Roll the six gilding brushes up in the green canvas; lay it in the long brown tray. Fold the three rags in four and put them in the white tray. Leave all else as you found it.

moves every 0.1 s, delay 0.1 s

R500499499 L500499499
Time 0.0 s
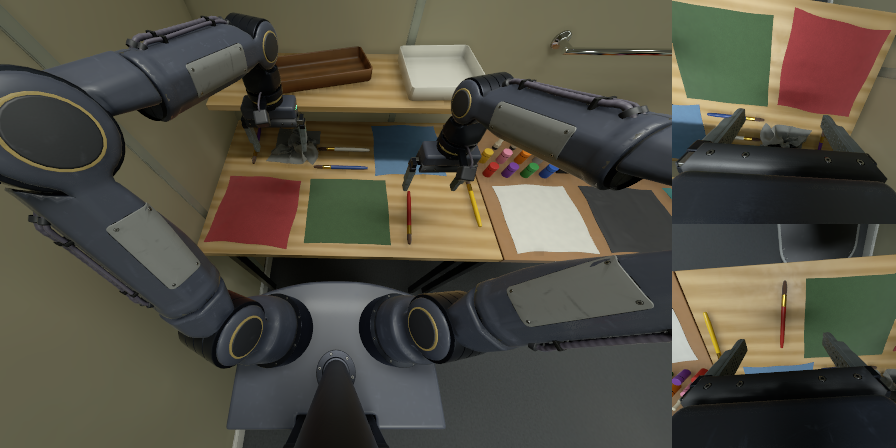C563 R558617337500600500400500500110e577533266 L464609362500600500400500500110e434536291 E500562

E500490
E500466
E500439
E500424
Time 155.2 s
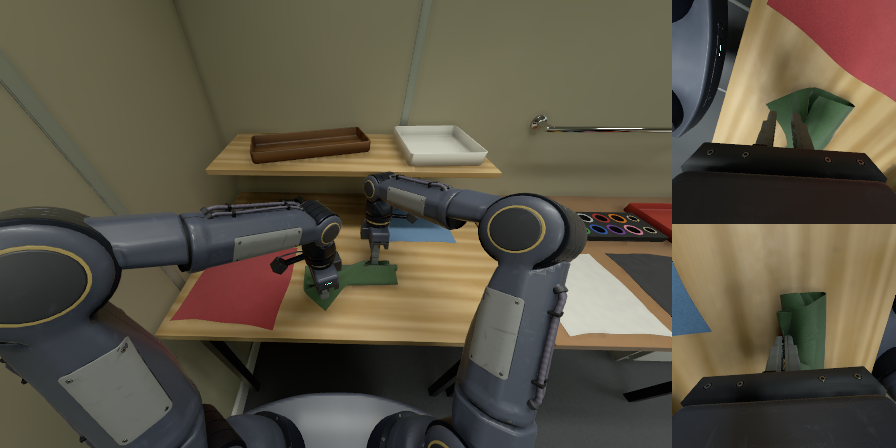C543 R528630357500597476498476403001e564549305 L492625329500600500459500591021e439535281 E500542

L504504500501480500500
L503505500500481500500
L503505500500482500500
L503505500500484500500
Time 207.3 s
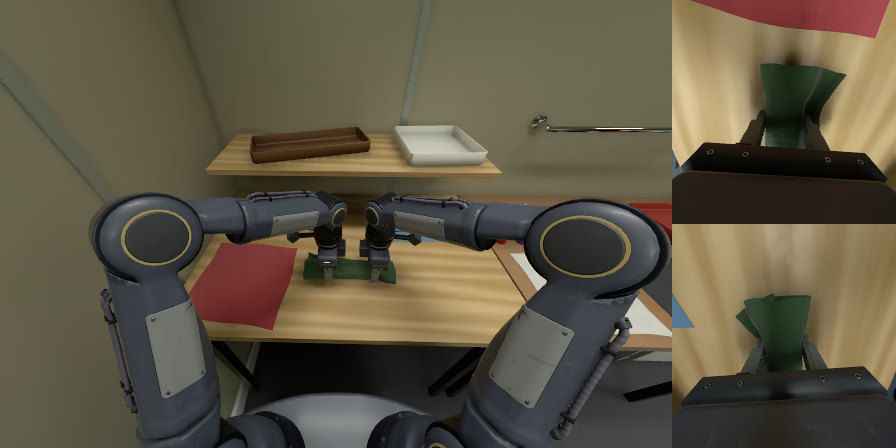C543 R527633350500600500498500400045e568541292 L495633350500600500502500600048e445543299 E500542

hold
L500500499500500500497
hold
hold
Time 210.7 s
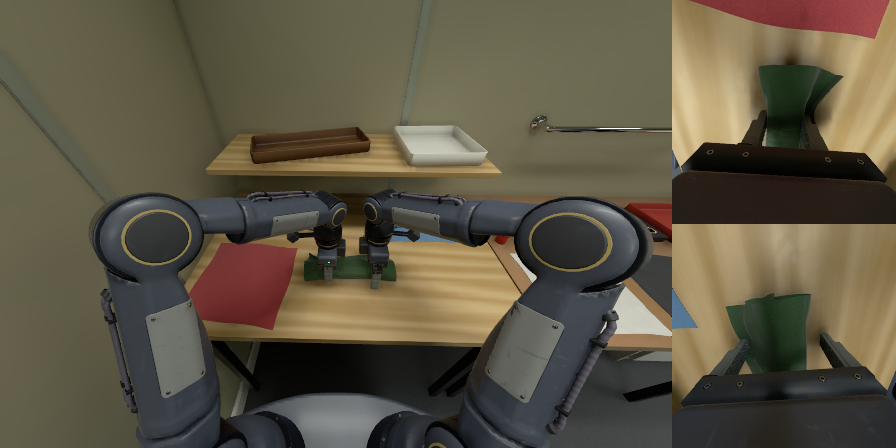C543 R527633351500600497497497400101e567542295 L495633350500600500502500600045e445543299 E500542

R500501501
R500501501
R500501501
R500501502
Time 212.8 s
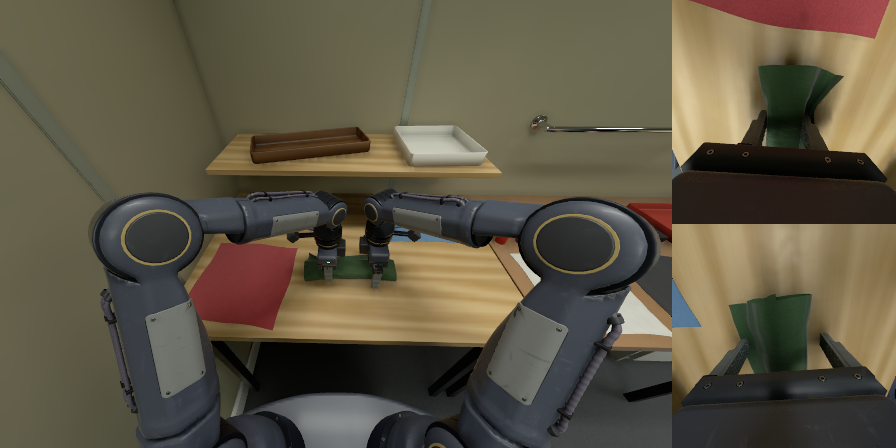C543 R527632351500600499498499400102e567541293 L495633350500600500502500600045e445543298 E500542

R500499497500500500496
R500499494501500500500
R500500494
R500500496
hold
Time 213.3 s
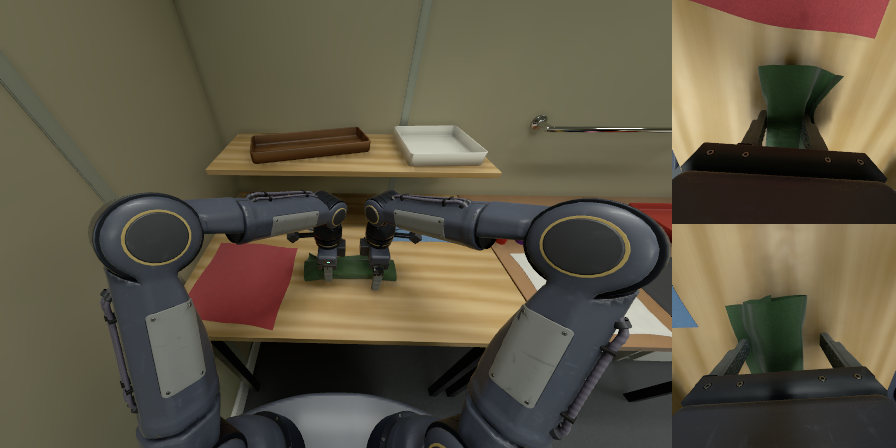C543 R527632350500600500498500400098e568541292 L495633350500600500502500600045e445543298 E500542

R499499499500500500496
hold
R500499499500500500496
hold
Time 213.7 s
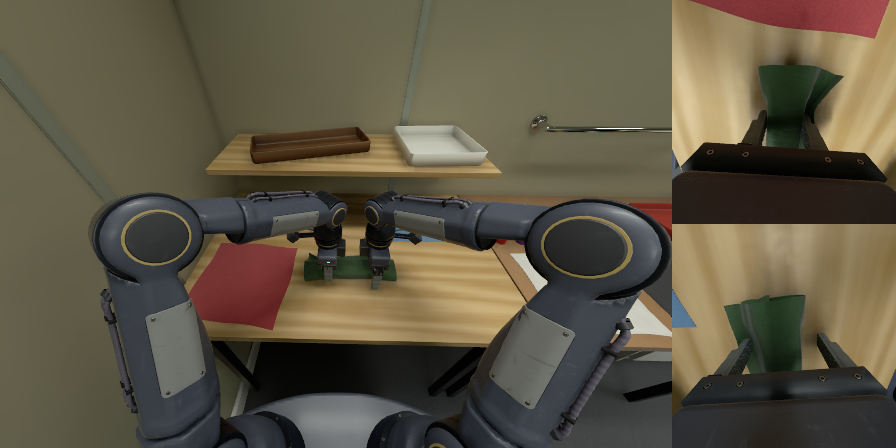C543 R527632350500600500498500400090e568541292 L495633350500600500502500600045e445543298 E500542

R500500499500500500496
hold
R500500499500500500496
R500499499
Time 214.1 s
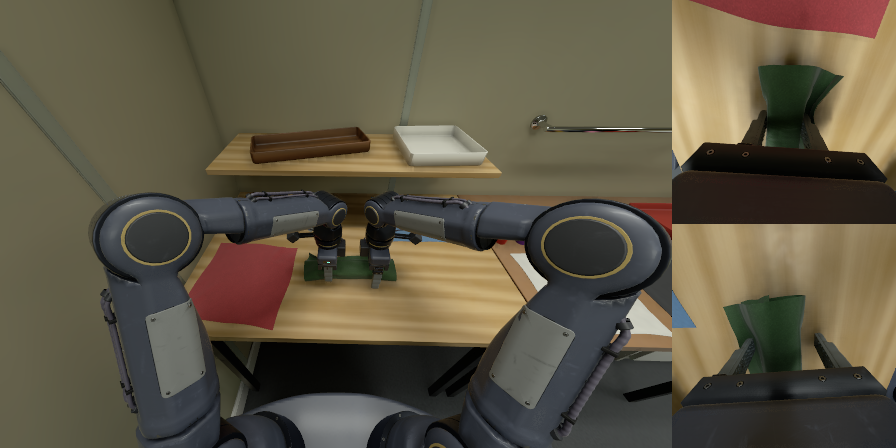C543 R527633350500600500498500400082e568541292 L495633350500600500502500600045e445543299 E500542

R500499499501500500496
hold
R500499499500500500496
hold
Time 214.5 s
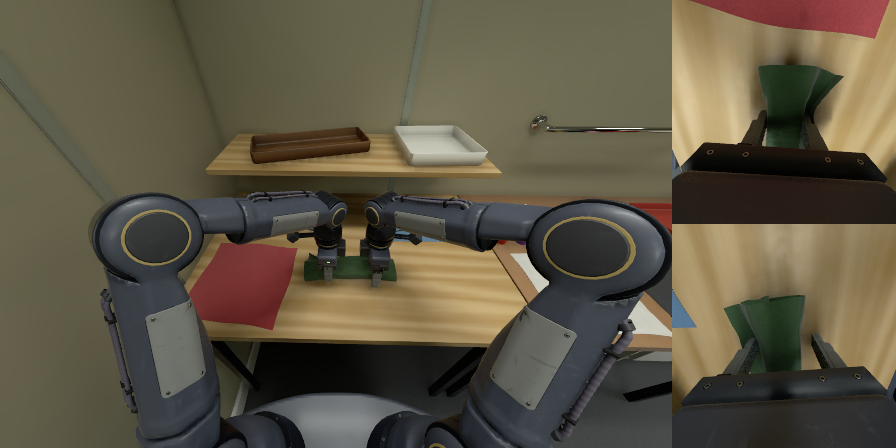C543 R527633349500600500498500400074e568540292 L495633350500600500502500600045e445543298 E500542

R499500500500500500497
hold
R500500499500500500497
hold
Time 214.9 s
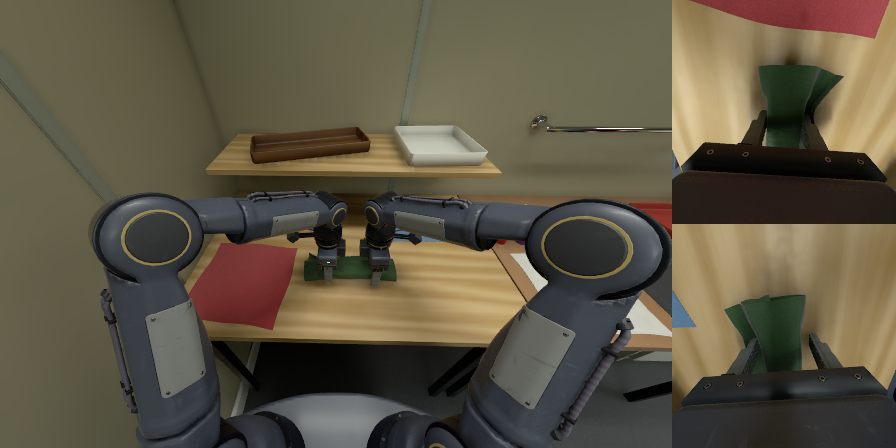C543 R527633350500600500498500400068e568541292 L495633350500600500502500600045e445543298 E500542

R500499499500500500497
hold
R500499499500500500497
R500500499
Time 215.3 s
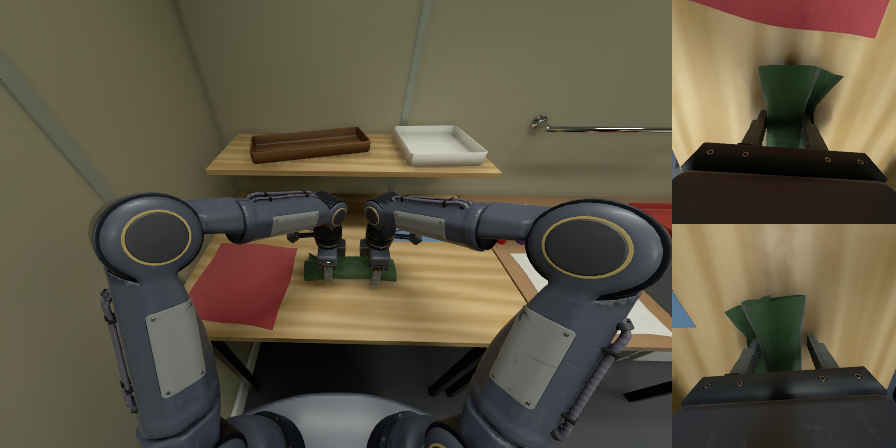C543 R527633350500600500498500400065e568541292 L495633350500600500502500600045e445543298 E500542

R500500499500500500497
hold
R500499500500500500497
hold
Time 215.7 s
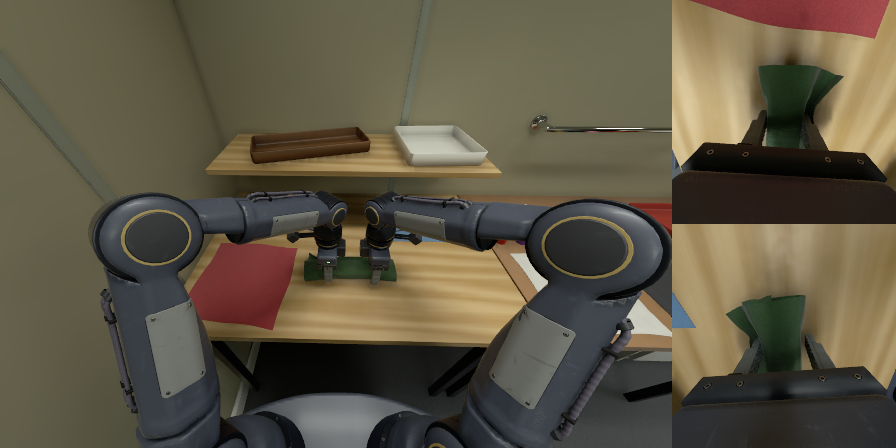C543 R527633349500600500498500400056e568541292 L495633350500600500502500600045e445543298 E500542

R500499499500500500497
hold
R499500499500500500497
hold
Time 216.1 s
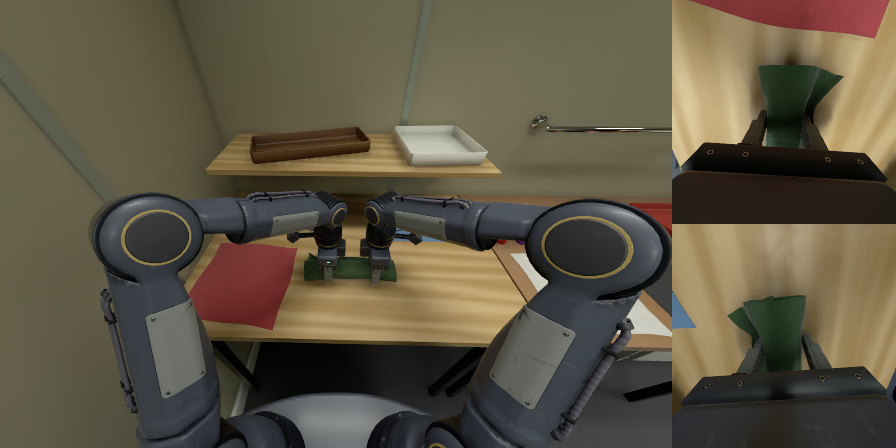C543 R527633349500600500498500400050e568541292 L495633350500600500502500600045e445543298 E500542

R500499499501500500497
R500499499
R500499499500500500497
hold
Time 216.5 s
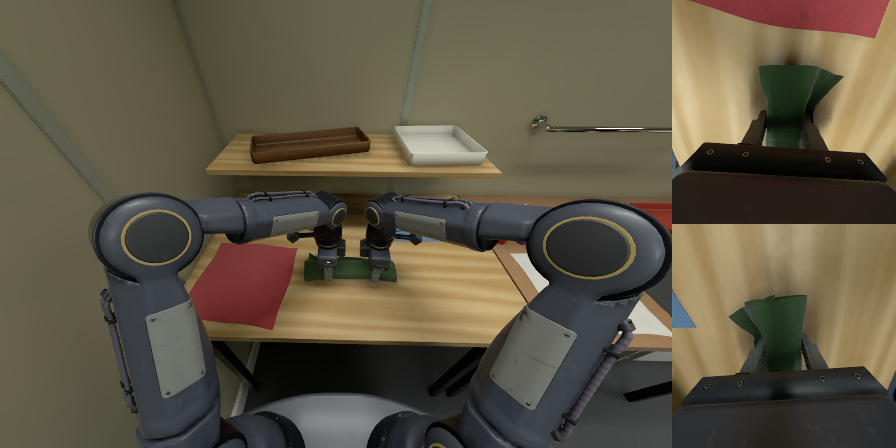C543 R527633349500600500498500400045e568541292 L495633350500600500503500600045e445543298 E500542

R500500499500500500497
hold
hold
hold
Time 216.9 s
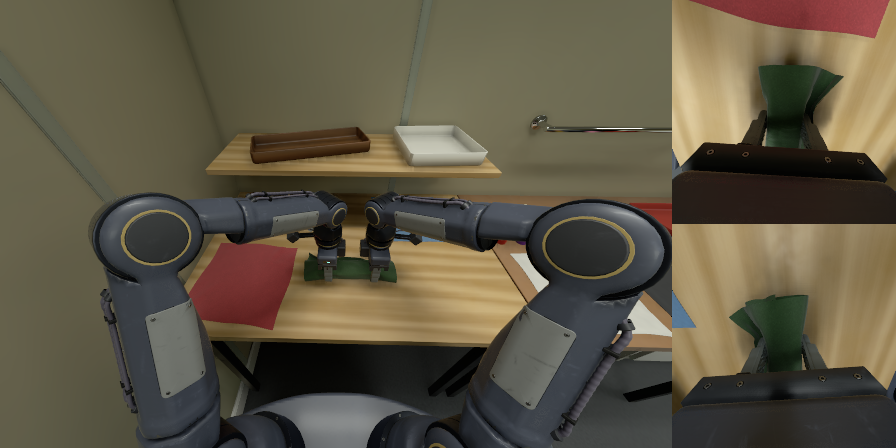C543 R527633350500600500498500400045e568541292 L495633350500600500503500600045e445543299 E500542

hold
hold
R500501499
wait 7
R500501500498500500504 L500501500498500500503
R500501500497500500500 L500501500497500500500
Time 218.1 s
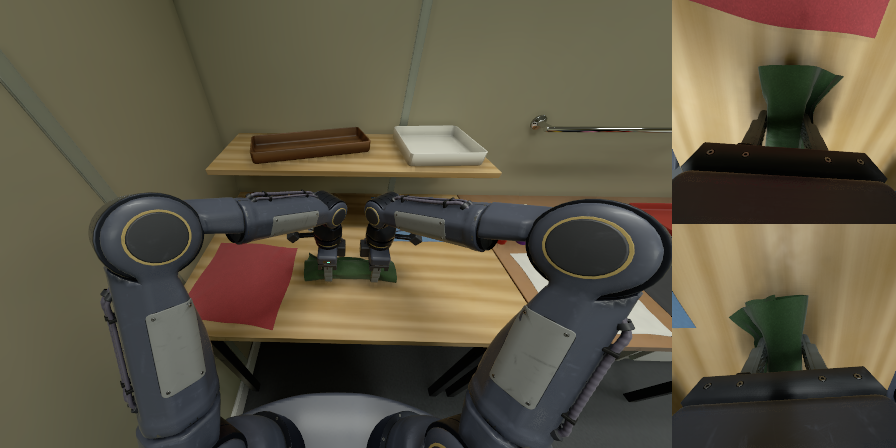C543 R527633350500600500498500400045e568541292 L495633350500600500503500600045e445543299 E500542

hold
R500501499498500500500 L500501499499500500500
R500501499 L500500499499500500500
hold
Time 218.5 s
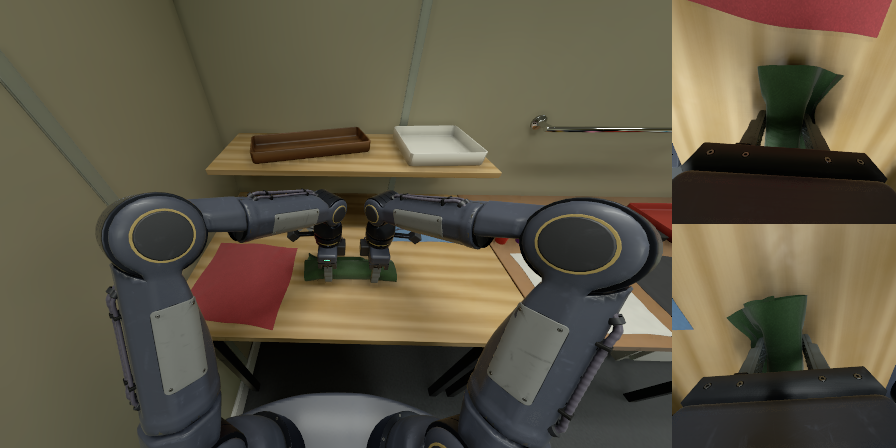C543 R527633350500600496497496400049e568541293 L495633351500600497502503600048e445544300 E500542

L500501499
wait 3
R500500500500500500540 L500501500500500500540
R500500501500500500540 L500500500500500500540
R500500501500500500540 L500500501499500500540
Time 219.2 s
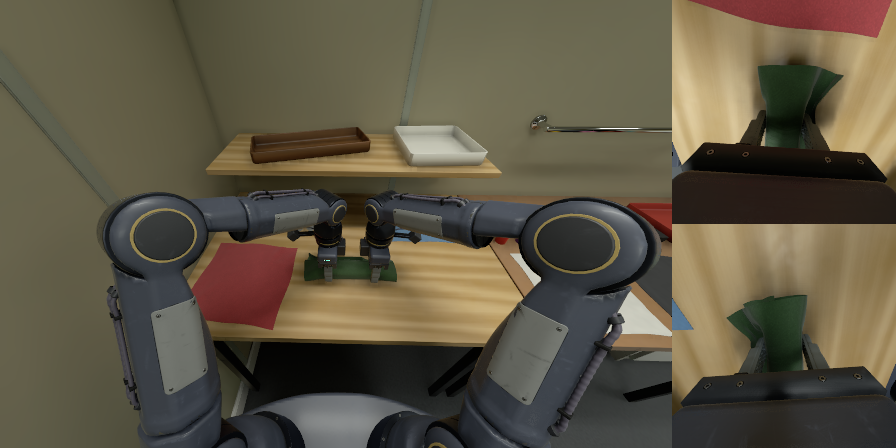C543 R527633350500600497498497400050e568542294 L495633351500600497502503600048e445544300 E500542

R500500501500500500540 L500500501499500500540
R500500501500500500536 L500501501500500500540
R500500501 L500501501500500500531
R500500501 L499501501
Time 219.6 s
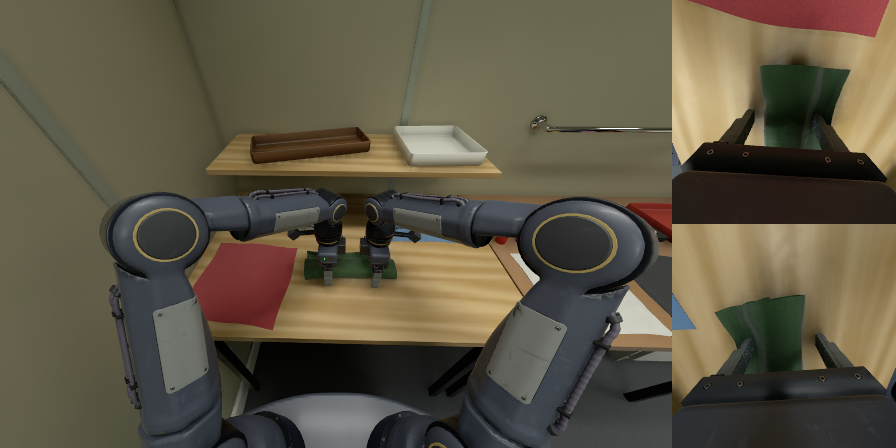C543 R527633351500600497498497400090e568542294 L495633351500600497502503600088e446544301 E500542

R500500501 L499501501
R500500501 L499501501
R500500501 L500501501
L500501501
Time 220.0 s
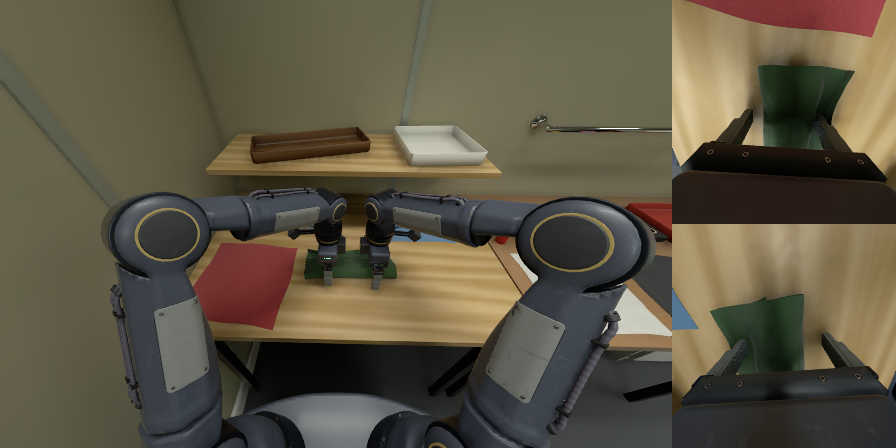C543 R527633351500600497498497400107e567542295 L495633352500600497502503600088e446544301 E500542

hold
hold
hold
hold
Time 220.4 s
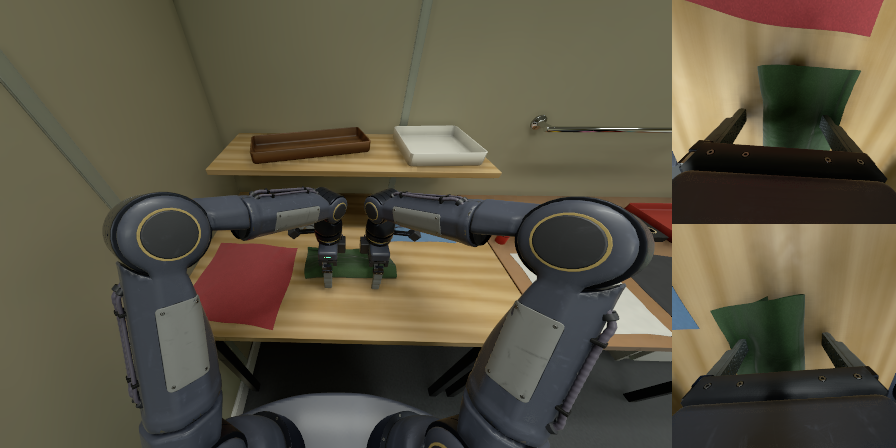C543 R527633352500600497498497400107e567542295 L495633353500600497502503600107e446545301 E500542

hold
R500500501 L499501501
R500500503 L499501503
R500500504 L499501504
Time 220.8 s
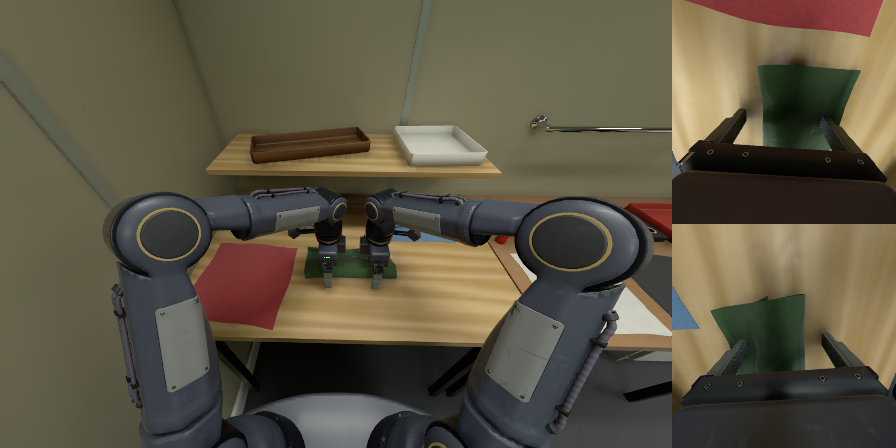C543 R527633352500600497498497400107e567542295 L495633353500600497502503600107e446545302 E500542

R500500504 L500501503
R500500503 L500501503
R500500503 L500501503
R500500503 L499501504
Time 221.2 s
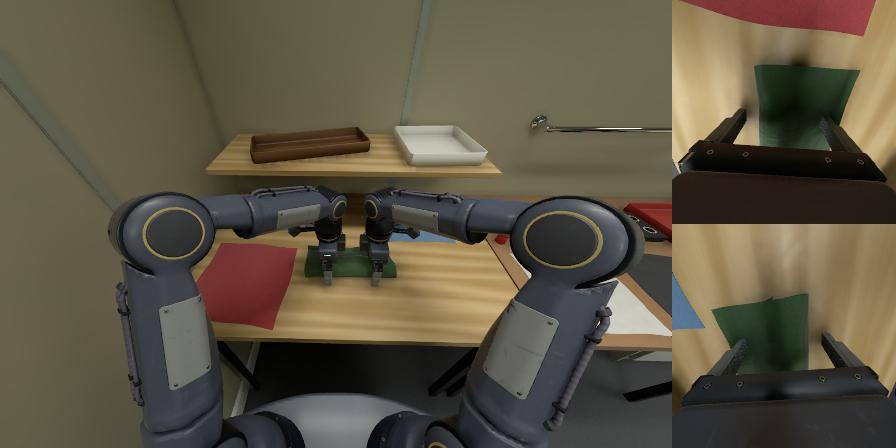C543 R527633354500600497498497400107e567543296 L495633355500600497502503600107e446545303 E500542

R500500504 L499501504
R500500504 L499501504
R499500503 L499501503
hold
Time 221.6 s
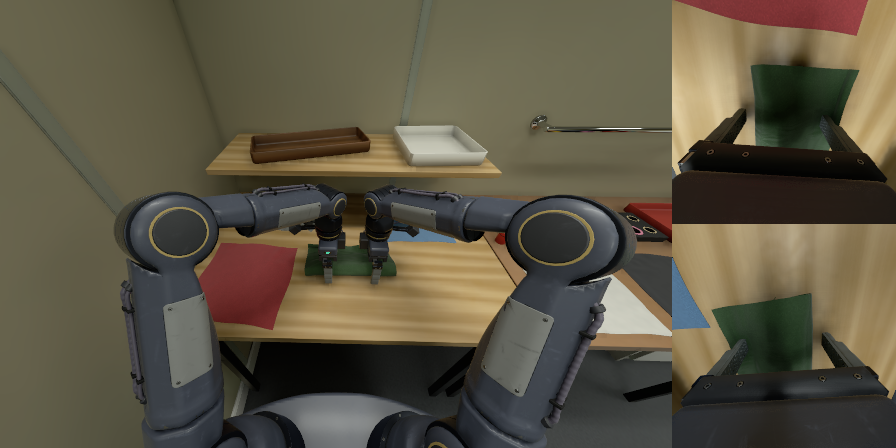C543 R527633356500600497497497400107e567544298 L495633357500600497502503600107e447546304 E500542

R500500500 L499501500
hold
hold
R500500501 L499501501
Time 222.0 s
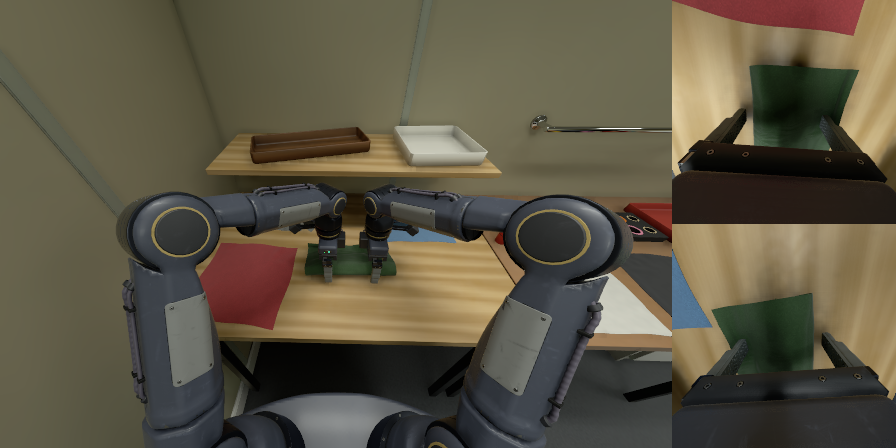C543 R527633356500600497498497400107e566544298 L495633357500600497502503600107e447546304 E500542

R500500502 L499501502
R500500503 L499501502
R499500502 L500501502
R499500502 L500501503
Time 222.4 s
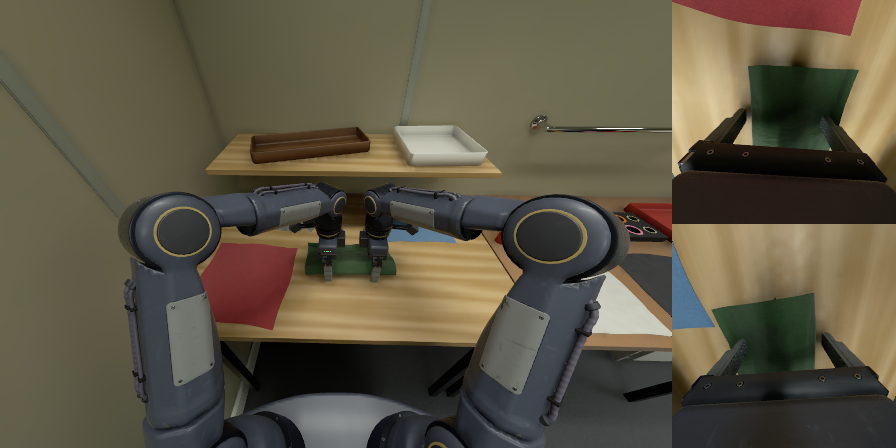C543 R527633357500600497498497400107e566544299 L495633358500600497502503600107e447547304 E500542

R500500503 L499501503
R500500503 L499501503
R500500503 L499501503
R500500503 L499501503
